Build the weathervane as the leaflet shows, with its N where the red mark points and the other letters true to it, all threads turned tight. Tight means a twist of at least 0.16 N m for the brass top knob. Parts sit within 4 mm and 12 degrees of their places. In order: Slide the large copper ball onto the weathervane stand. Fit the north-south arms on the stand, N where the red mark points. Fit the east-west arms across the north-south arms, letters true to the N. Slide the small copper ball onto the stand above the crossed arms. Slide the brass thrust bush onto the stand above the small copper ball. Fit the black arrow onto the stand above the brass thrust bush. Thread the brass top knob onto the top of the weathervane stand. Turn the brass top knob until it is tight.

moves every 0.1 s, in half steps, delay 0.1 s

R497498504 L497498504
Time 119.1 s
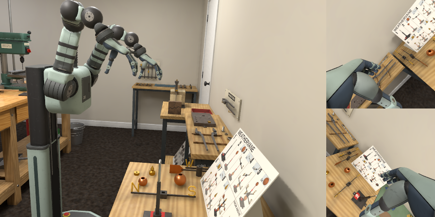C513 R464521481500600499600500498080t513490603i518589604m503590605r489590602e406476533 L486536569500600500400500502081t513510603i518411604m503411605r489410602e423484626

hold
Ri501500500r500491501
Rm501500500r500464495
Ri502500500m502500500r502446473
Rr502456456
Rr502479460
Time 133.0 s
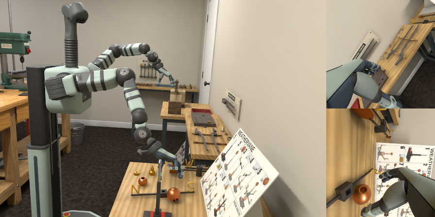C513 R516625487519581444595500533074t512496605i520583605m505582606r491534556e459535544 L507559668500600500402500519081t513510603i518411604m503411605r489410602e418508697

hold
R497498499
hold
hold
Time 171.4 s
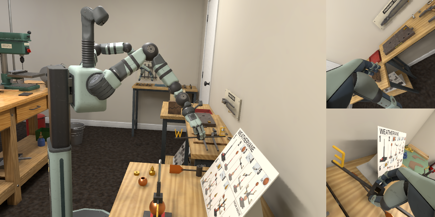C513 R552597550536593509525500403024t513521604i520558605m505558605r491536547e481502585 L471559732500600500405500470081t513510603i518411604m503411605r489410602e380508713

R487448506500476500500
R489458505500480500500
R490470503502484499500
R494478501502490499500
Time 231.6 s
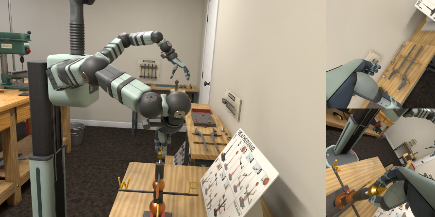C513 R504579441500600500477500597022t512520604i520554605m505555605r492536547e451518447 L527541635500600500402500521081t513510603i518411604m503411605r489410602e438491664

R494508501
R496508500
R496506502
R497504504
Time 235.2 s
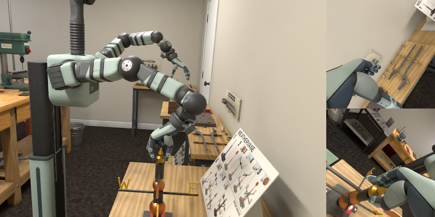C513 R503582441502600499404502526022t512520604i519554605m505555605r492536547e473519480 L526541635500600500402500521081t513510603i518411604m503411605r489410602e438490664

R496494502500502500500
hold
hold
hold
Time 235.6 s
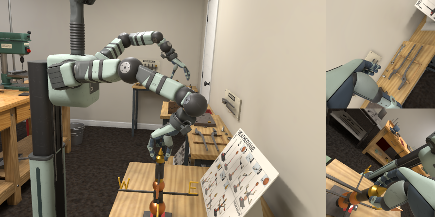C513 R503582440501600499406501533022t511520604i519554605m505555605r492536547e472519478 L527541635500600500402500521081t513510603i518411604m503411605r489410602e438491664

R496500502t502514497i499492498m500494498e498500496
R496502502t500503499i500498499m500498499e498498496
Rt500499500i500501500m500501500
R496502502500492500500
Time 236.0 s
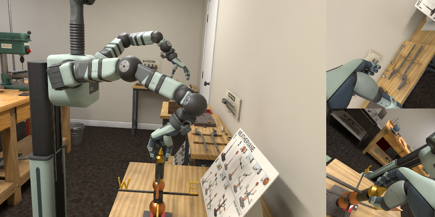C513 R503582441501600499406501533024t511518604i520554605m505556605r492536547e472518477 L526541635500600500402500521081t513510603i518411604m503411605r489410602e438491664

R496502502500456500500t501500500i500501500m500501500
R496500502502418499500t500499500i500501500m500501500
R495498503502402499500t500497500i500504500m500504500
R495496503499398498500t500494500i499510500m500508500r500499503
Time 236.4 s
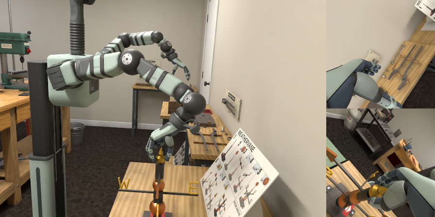C513 R503582441501600501402501482028t512516604i520557605m505558605r492536547e472508487 L527541635500600500402500521081t513510603i518411604m503411605r489410602e438491664

R496496500499398498500t501496500i500509500r500498505
R497500499500400500500t501499500i500505500r500498506e481442556
R496502497500400500500
R496500497501398497500r500500503
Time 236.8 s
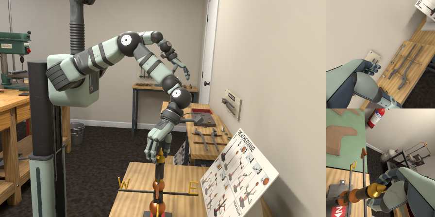C513 R503582441501600501443501418039t512513604i520565605m505564605r492534553e468494499 L526541635500600500402500521081t513510603i518411604m503411605r489410602e438491664

R497498499501398497500m501500500r500500502
R497500499500400500500r500500502
R497500499500400500500
R499500498501398497500
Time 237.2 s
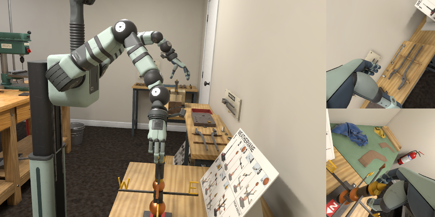C513 R503582441499600501508502400038t512514604i520565605m506565605r492534555e463486502 L526541635500600500402500521081t513510603i518411604m503411605r489410602e438491664

R501500497501398497500
R499500498502398499500
R499500498502398499500
R499498498501398497500
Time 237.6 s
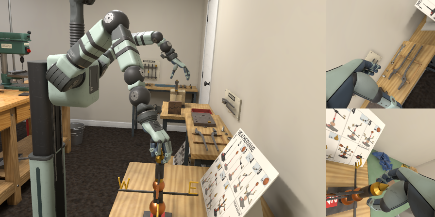C513 R503582441498600501575502434038t512514604i520565605m506565605r492534555e457480493 L527541635500600500402500521081t513510603i518411604m503411605r489410602e438491664

R500498500501398497500
R500498500501398497500
R500498500501396497500e493544423
R500498500502396499500
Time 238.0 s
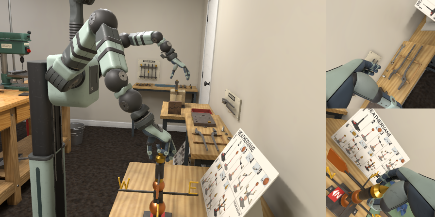C513 R503582441499600500599501516038t512514604i520565605m506565605r492534555e450484468 L526541635500600500402500521081t513510603i518411604m503411605r489410602e438491664

R500498500500398500500
R501498502501398497500
R499498503501402497500
R496500502502406499500t500501500i500499500m500499500
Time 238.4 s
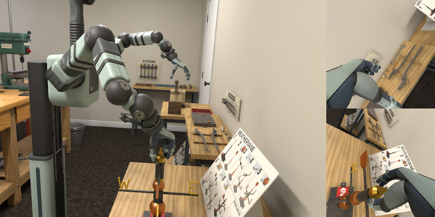C513 R503582441499600499566501575038t512514604i520565605m506565605r492534555e450495458 L527541635500600500402500521081t513510603i518411604m503411605r489410602e438491664

R496500502500418500500t500505500i500495500m500495500
R496498496497430499500t500508500i500492500m500492500e487578460
R496496497499436498500t500501500i500490500m500490500e490550476
R496492504502454499500t500502500i500498500m500499500
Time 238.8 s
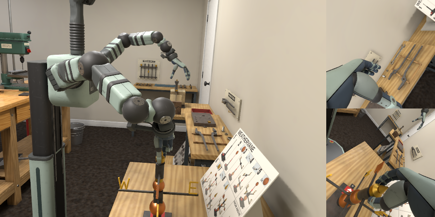C513 R503583440499600498512502599028t512519604i520559606m506559605r492534555e449515447 L527541634500600500402500521081t513510603i518411604m503411605r489410602e438491664

R496494506500480500500t501509498i500496499m499496498r500500499
R497498504498514501500t502518495i499493497m499493496r500500497
R497498504498546501500t502519495i499492498m499492497
R496498506500564500500t501514496i499495498m500494498
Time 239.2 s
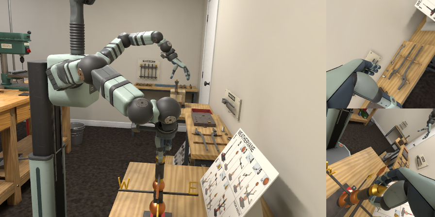C513 R503583440499600498508502600023t513521604i520556605m505557604r492534554e449517446 L527541635500600500402500521081t513510603i518411604m503411605r489410602e438491664

R497498508503574501500t501515496i499493498m500493498r500500498
R496498506501584502500t502516496r500500498e511420550
R497498504498594501500t504520494i499493498m500492497r500500498
R497498504498600501500t505522493i499492498m500490497r500500498
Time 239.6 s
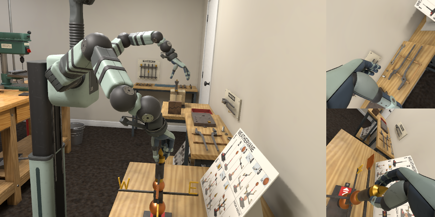C513 R503582440498600500562501578022t511521604i520555604m505556605r492534551e450501453 L526541634500600500402500521081t513510603i518411604m503411605r489410602e438491664

R496498504498600501500r500500498
R496498504498602501500r500500498
R496500504499602503500m500489496r500501498
R494500505499602503500
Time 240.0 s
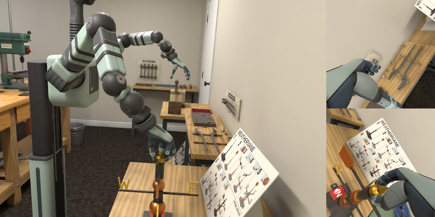C513 R503582440499600500599501512022t511522604i520556605m505557605r492534549e449485467 L527541635500600500402500521081t513510603i518411604m503411605r489410602e438491664

R494500505499602503500t504520494i498490497
R493502504499602503500
R493502504499602503500i498488496r500501499
R493502504499602503500
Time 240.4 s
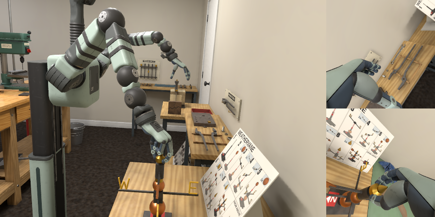C513 R504582440499600501579501439022t513523604i520557605m505557605r492535548e454479485 L527541635500600500402500521081t513510603i518411604m503411605r489410602e438491664

R492502502499602503500
R492502502501604502500
R492502502501604502500
R492500502499604503500
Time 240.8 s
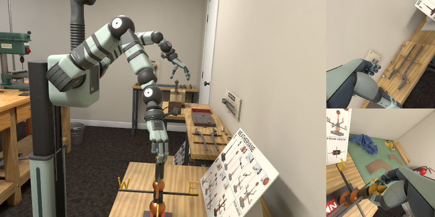C513 R504582440501600502514501401022t514522604i520557605m505556605r492536547e460483500 L527542635500600500402500521081t513510603i518411604m503411605r489410602e438491664

R492500502499604503500
R494500501501604502500
R494500501501606502500t499521493i498489497m500491496
R494500501501606502500
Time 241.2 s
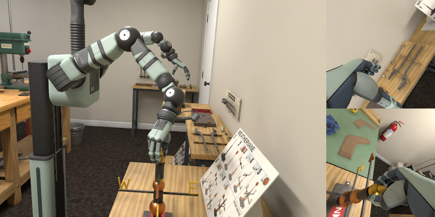C513 R504582440502600500441501419022t514521604i520556605m505555605r492536547e467492498 L527542635500600500402500521081t513510603i518411604m503411605r489410602e438491664

R494500501501604502500
R493500504501604502500
R493500504500604500500e511578441
R495500503502606499500e501572435
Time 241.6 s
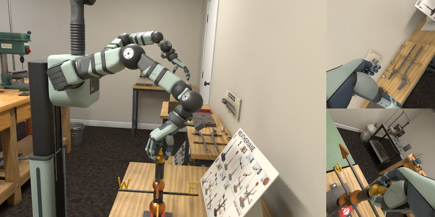C513 R503582440502600498400502494022t511521604i520555605m505556605r492536547e473511485 L527542635500600500402500521081t513510603i518411604m503411605r489410602e438491664

R495500503503586501500t505522493i498491497
R495498503503544501500
hold
hold
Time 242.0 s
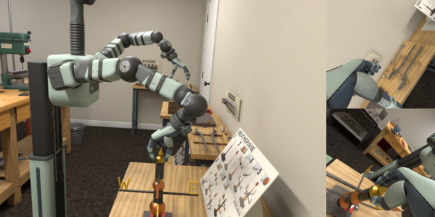C513 R503582440501600498405501532022t510521604i520555605m505557605r492536547e472518478 L527541635500600500402500521081t513510603i518411604m503411605r489410602e438491664

hold
Rt503512497i499495499m500494498
Rt499501500i500499500m500499500
Rt499500500i500501500m500501500
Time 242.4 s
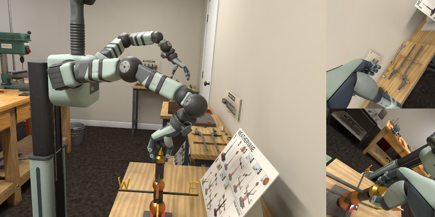C513 R503582440501600499406501533023t511521604i520555605m505556605r492536547e472518478 L527541635500600500402500521081t513510603i518411604m503411605r489410602e438491664

Rt499500500m500501500
Rt500500499i500501500m500501500
R496500502i500501500m500502500
Rt500497499i500505500m500505500
Rt501494500i500508500m500506500r500499504
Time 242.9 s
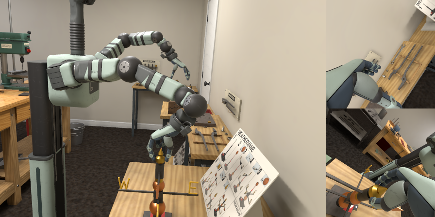C513 R503582440501600499406501533027t510518604i520557605m505558605r492536547e472518477 L527541635500600500402500521081t513510603i518411604m503411605r489410602e438491664

Rt502494500r500498505
Rt502497501r500498506
R496500502500480500500t502500500m500501500r500499505
R496500500500440500500
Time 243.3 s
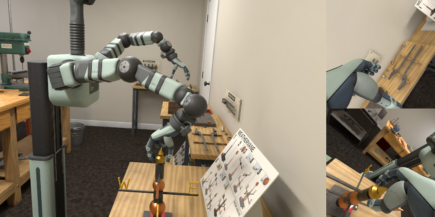C513 R503582441501600499406501533039t511513604i520564605m505564605r492534552e472518477 L527541635500600500402500521081t513510603i518411604m503411605r489410602e438491664

R496498502502410499500t501501500
R496496504502400499500
R495496503499398498500
R496498500499398498500
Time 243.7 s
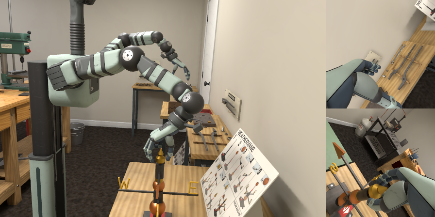C513 R503583441501600501403501474038t513514604i520565605m505564605r492534555e472507488 L527541635500600500402500521081t513510603i518411604m503411605r489410602e438491664

R496500497500398500500
R496500497500398500500
R496500497501400497500r500500501
R497500499501400497500
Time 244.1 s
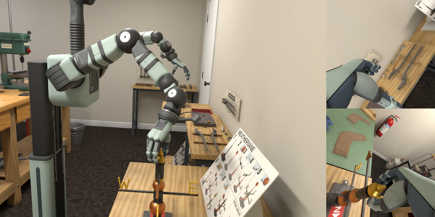C513 R503582441500600501450501413038t513514604i520565605m505564605r492534555e467492498 L526541635500600500402500521081t513510603i518411604m503411605r489410602e438491664

R497500499502398499500e475464512
R499500498502398499500
R499500498501398497500
R499500498501398497500
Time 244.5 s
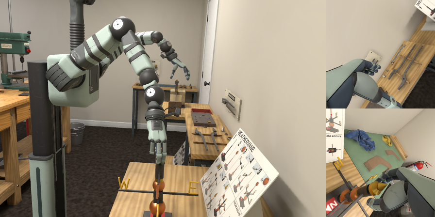C513 R503582441499600502525502403038t513514604i520565605m505564605r492534556e461483500 L526541635500600500402500521081t513510603i518411604m503411605r489410602e438491664

R499500498501398497500
R499500498501398497500
R500498500502398499500
R502498499499398498500
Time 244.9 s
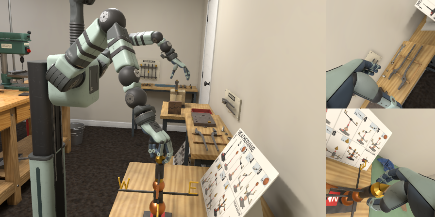C513 R503582441499600501590502457038t513514604i520565605m505564605r492534556e452480479 L526541635500600500402500521081t513510603i518411604m503411605r489410602e438491664

R500498500499398498500
R500498500502398499500
R500498500502396499500
R498498501501396497500
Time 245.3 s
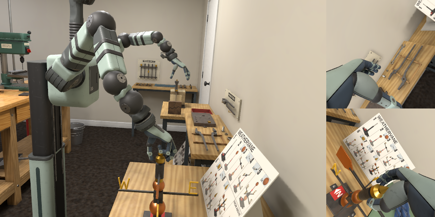C513 R503582441498600500597502523038t513514604i520565605m505564605r492534556e449485466 L526541635500600500402500521081t513510603i518411604m503411605r489410602e438491664

R499498503501400497500
R499500503502402499500
R497498504502406499500t500502500i500498500m500497500
R495498498499420498500t500506500i500494500m500494500e492596453
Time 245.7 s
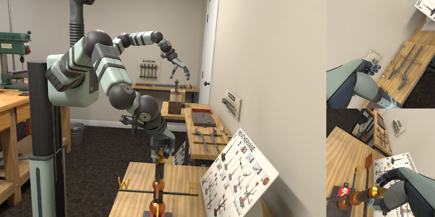C513 R503583441499600500552501585038t513514604i520565605m505564605r492534556e450502453 L527541635500600500402500521081t513510603i518411604m503411605r489410602e438491664

R496498496497432499500t500500501i500491500m500491500e493568472
R496494500499444498500t500498500i500489500m500490500
R496492504502468499500t500497500i500496500m500495500
R497496504500498500500t500503499i500501500m500499499
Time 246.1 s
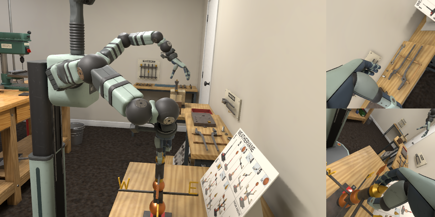C513 R503583440500600499501501600029t513515605i520557605m505557606r492534556e449518446 L527541634500600500402500521081t513510603i518411604m503411605r489410602e438491664

R496498502498528501500t500511499i499499499m500497498r500500498e501492502
R496498502498550501500t501518496i499494498m500493496
R496500504501556502500t502522494i499490497m500490496r500500497
R496498506503564501500
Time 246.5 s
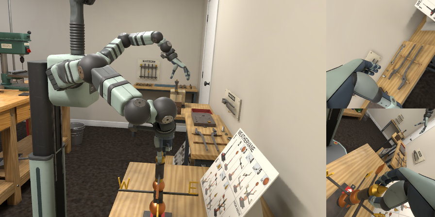C513 R503583440499600498522502597023t512520604i520556605m505556605r492534554e450512448 L526541635500600500402500521081t513510603i518411604m503411605r489410602e438491664

R498498505501574502500t504521494i499490497m499488496r500500498
R497498504498582501500r500500498
R496498504498592501500r500500498
R495498503498600501500r500500498
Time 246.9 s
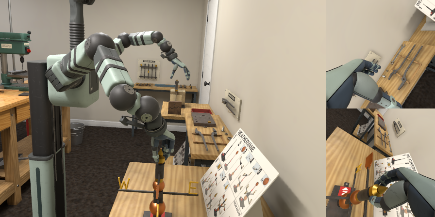C513 R503583441499600500566501575022t512520604i520555605m505555605r492534552e452499457 L527541634500600500402500521081t513510603i518411604m503411605r489410602e438491664

R495500503498602501500e509440572
R493500504499602503500r500500498
R493500504501602502500
R491502504499602503500
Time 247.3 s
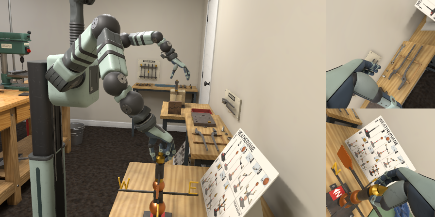C513 R504582440499600500600501508021t512521604i521555605m505556605r492534550e453485472 L527541635500600500402500521081t513510603i518411604m503411605r489410602e438491664

R491502504499602503500i498490497m500488495r500501498
R491502504499602503500
R490502503499604503500
R490502503499604503500
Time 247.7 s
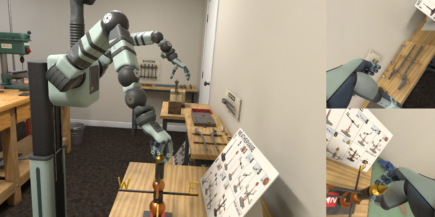C513 R504582440500600501577501437021t513522604i521557605m505556605r492535548e457481492 L527541635500600500402500521081t513510603i518411604m503411605r489410602e438491664

R490502503499604503500t502518494i497487497r499501500
R492502502499604503500
R492502502501604502500
R492502502501604502500t499519494
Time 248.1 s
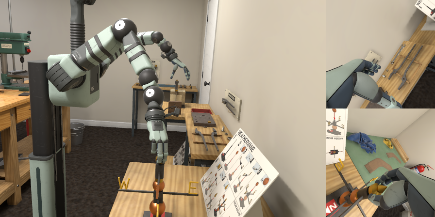C513 R504582440501600501510501401021t516522604i520557605m505555605r491536547e463486504 L527542635500600500402500521081t513510603i518411604m503411605r489410602e438491664

R492502502501604502500
R495500503501604502500
R495500503501604502500t498521493i499489496m500490496
R495502503501602502500
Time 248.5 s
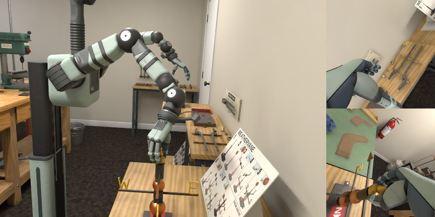C513 R503582440502600501437502423022t515521604i520556605m505554605r491536547e468495498 L527541635500600500402500521081t513510603i518411604m503411605r489410602e438491664

R495500503501602502500
R495500503500602500500
R495500503500602500500e503570434
R496500502500592500500
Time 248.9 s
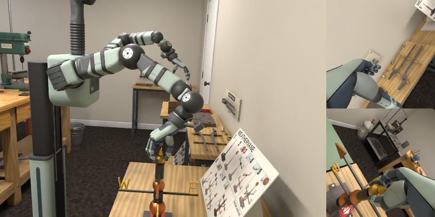C513 R503583441502600499400502500021t513520604i521555605m505554605r491536547e472513482 L527541635500600500402500521081t513510603i518411604m503411605r489410602e438491664

R496500500501554502500
hold
hold
hold
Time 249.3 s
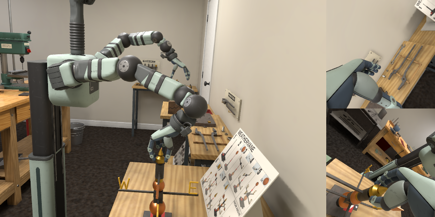C513 R503583440501600499406501533021t511520604i520554605m505555605r491536547e472517477 L526541635500600500402500521081t513510603i518411604m503411605r489410602e438491664

Rt502513497i499495499m500494498
Rt500504499i500499499m500498499
Rt500499500i500501500m500501500
hold
Ri500501500m500501500
R496498502t500500499i500501500m500501500
Rt500497500i500503500m500504500
Rt501494500i500507501m500508500r500499503
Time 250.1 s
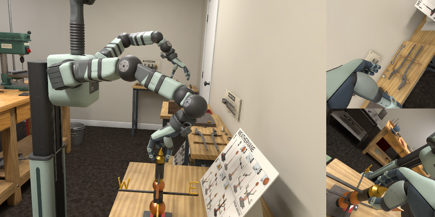C513 R503583441501600499405501533026t511517604i521557605m505557605r491536547e472517477 L527541635500600500402500521081t513510603i518411604m503411605r489410602e438491664

Rr501498505
Rt501498500i499505500r501498505
Rr500499505
hold
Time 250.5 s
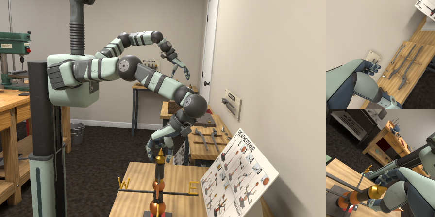C513 R503583441501600499405501533038t512513604i521563605m505564605r492534552e472517477 L527541635500600500402500521081t513510603i518411604m503411605r489410602e438491664

R496500500499492498500i500501500
R496500500501454497500r500500501
R496498502502416499500
R497498504500400500500
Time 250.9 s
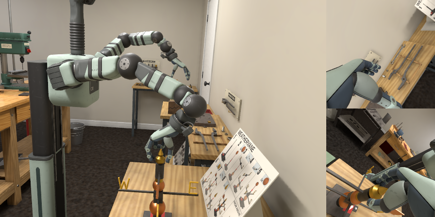C513 R503583440502600500400502509038t512513604i520564605m505564605r491534555e472511483 L527541634500600500402500521081t513510603i518411604m503411605r489410602e438491664

R495498503500398500500
R496498500500398500500
R496498497499398498500
R496500497501400497500e479448557
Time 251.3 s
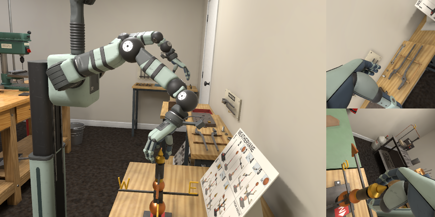C513 R503583441501600501417501444038t512513604i520564605m505564605r491533555e471500493 L527542635500600500402500521081t513510603i518411604m503411605r489410602e438491664

R497500499502400499500
R497500499500398500500
R497500499499398498500
R497500499501400497500
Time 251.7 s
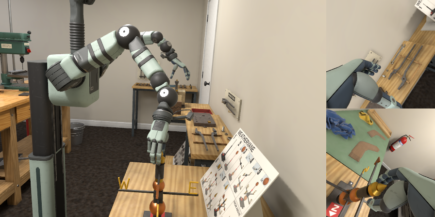C513 R503583441500600501491501400038t512513604i520564605m505564605r491533555e464487505 L527541635500600500402500521081t513510603i518411604m503411605r489410602e438491664

R499500498502398499500
R499500498502398499500
R499500498501398497500
R501498497501398497500
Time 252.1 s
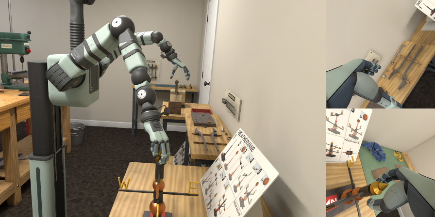C513 R503583441499600502563502422039t512513604i520565605m505564605r491533555e459481495 L527541635500600500402500521081t513510603i518411604m503411605r489410602e438491664

R499498498502398499500
R500498500502398499500
R500498500501398497500
R500498500501396497500
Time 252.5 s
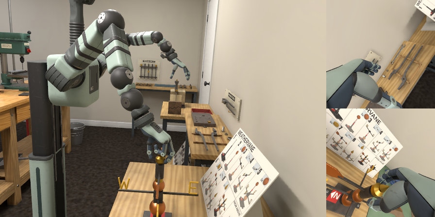C513 R503583441498600501598502479039t512513604i520565605m505564605r491533555e454482479 L526541635500600500402500521081t513510603i518411604m503411605r489410602e438491664

R500500500501396497500
R500500500501398497500
R499498503502398499500
R497498504500402500500
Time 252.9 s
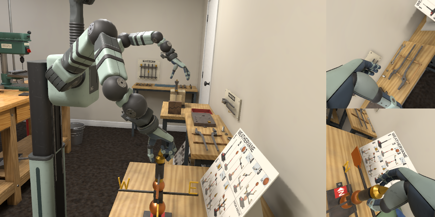C513 R503583441499600500578501562039t512513604i520565605m505564605r491533555e452497458 L527541635500600500402500521081t513510603i518411604m503411605r489410602e438491664

R497498504501408497500t501501501m501498500
R498498501501420497500t501505501i500496501m501495500e482596442
R497498495497432499500t500508500i500492500m500492500e481574458
R496494497497438499500t500511500i500489500m500490500e493550481
